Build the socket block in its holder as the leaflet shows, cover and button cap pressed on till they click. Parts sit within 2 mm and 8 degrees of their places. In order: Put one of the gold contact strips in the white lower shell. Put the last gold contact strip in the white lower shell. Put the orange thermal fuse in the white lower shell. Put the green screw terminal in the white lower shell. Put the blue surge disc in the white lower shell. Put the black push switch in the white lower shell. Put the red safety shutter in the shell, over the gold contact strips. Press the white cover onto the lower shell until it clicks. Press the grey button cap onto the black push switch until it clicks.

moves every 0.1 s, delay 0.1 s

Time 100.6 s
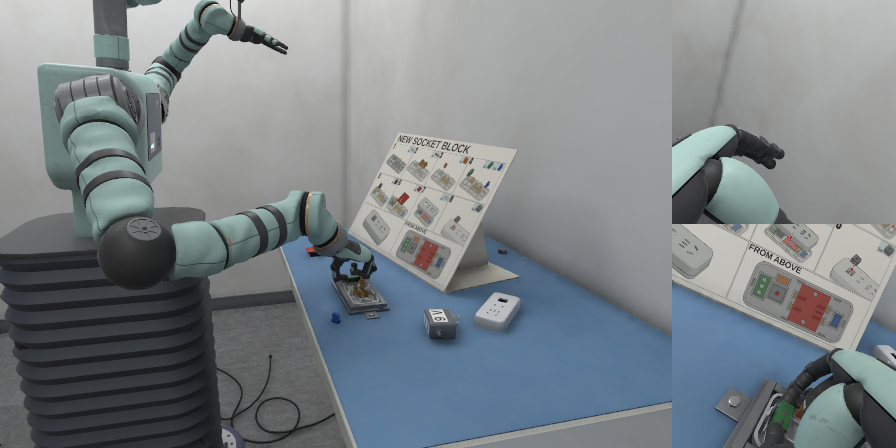C516 R507589461493594533598500521010t515524590i515554592m506538552e439547384 L456468604590542489491493401081t513510603i518411604m503411605e362483625

Rt500498500i500502500
Rt500497500i500502500
Rt500497500i500503500
Rt500497500i500503500m500500501
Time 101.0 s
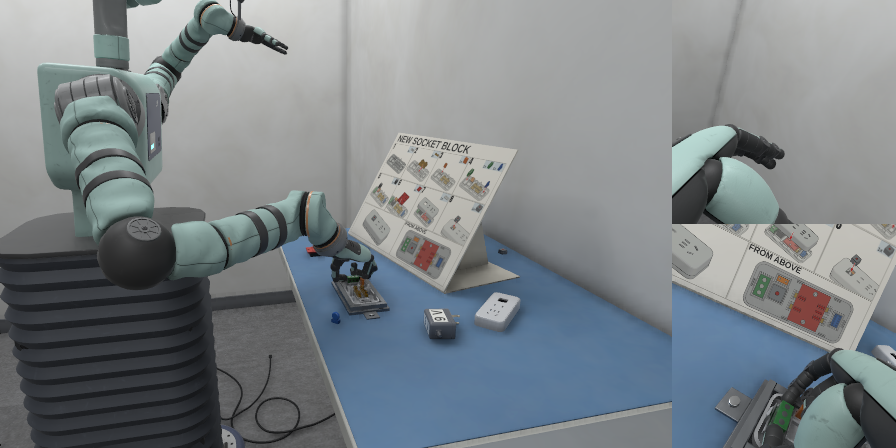C516 R507589461493594533598500521012t515522590i515556592m506538552e439547384 L456468604590542489491493401081t513510603i518411604m503411605e362483625

Rt500499500m500499504
R499498500i499501500m500499505
R499496500m500500505
R499492500m500500505
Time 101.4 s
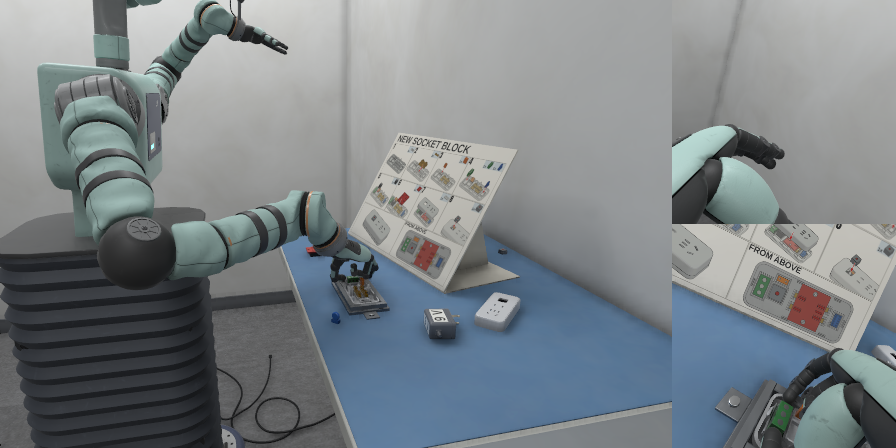C516 R507589461493594533598500521016t515520590i515559592m506537555e439547384 L456468604590542489491493401081t513510603i518411604m503411605e362483625

R499489500m500500505
R499486499501500500500t499500500
R499480498501498501500
R499476492502495501500t500505500i501495500m500500501
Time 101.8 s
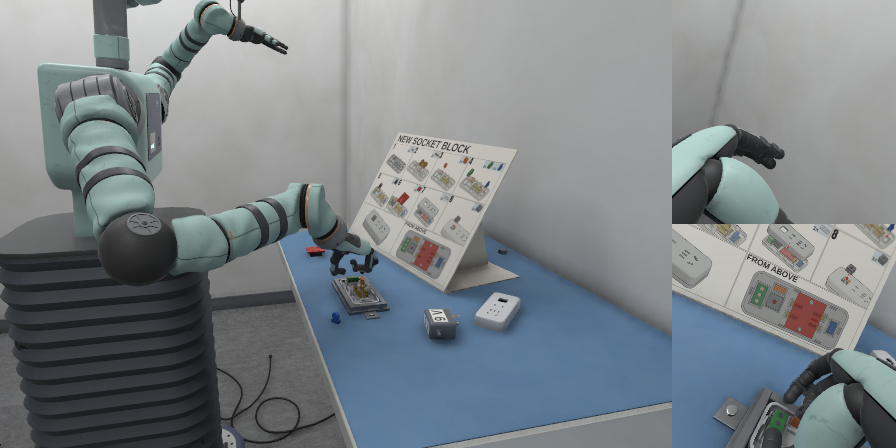C516 R507585461493594534598500521015t514520590i514559592m506537561e440545384 L456468604590542489491493401081t513510603i518411604m503411605e362483625

R498476478504491501500
R496479467505487502500i501494500e488469478
R496488460506485502500e484475481
R496498457506484502500e484486487
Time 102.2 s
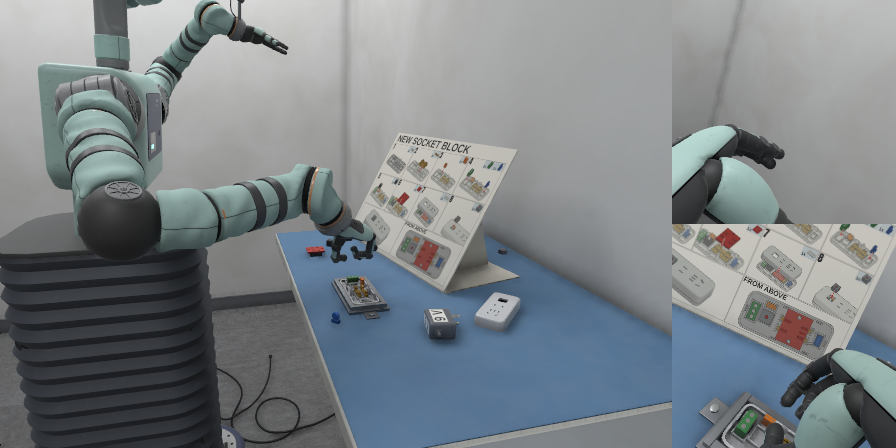C516 R506575453486592537594501534009t514524590i515554592m505537562e438534376 L456468604590542488490493401081t513510603i518411604m503411605e362483625

R496504458505484502500t500502500e488498494
R496507460505484503500t500499500i500498499e492508500
R496511461505485503500i500500499e498512504
R496513465505487503500t500499500i500499500e502510505
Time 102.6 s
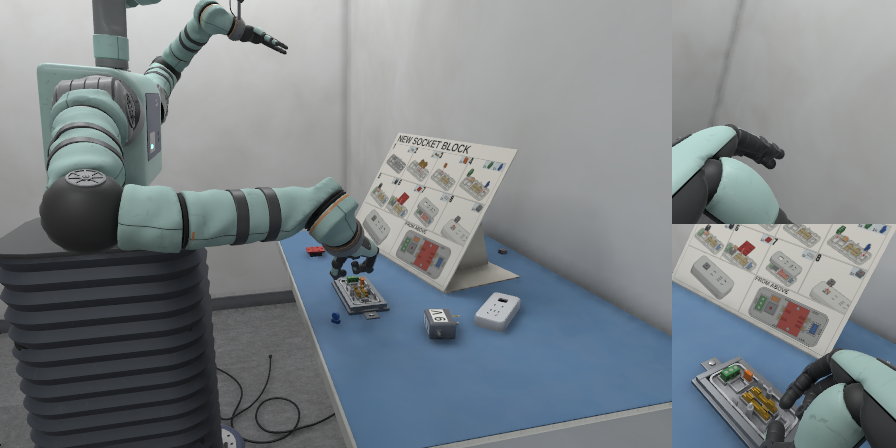C516 R505577434473588540583500556006t514526591i515552592m506537562e433532372 L456468604590542489490493401081t513510603i518411604m503411605e362483625

R496512473503490502500t500502500i500501500
R497509482501493501500
R498503492
R499499498500499501500
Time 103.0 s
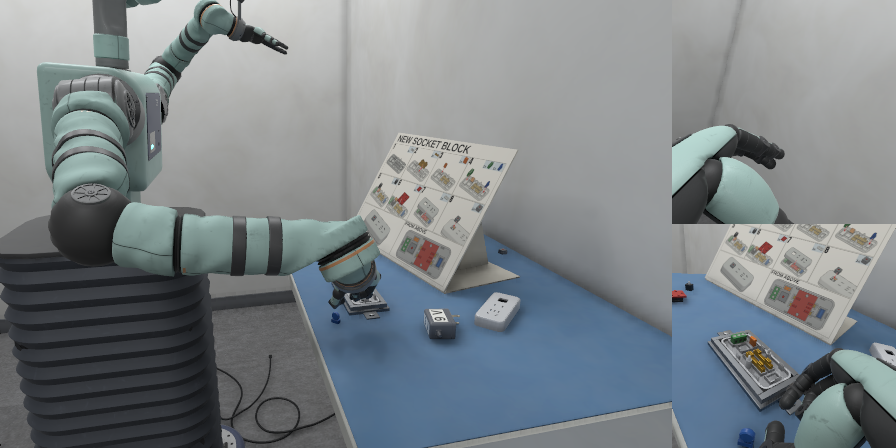C516 R504582421464585540574499568006t514526591i515552591m506537562e433535374 L456468604590542489491493401081t513510603i518411604m503411605e362483625

hold
hold
R494502506499498500500
R489506511499497499500
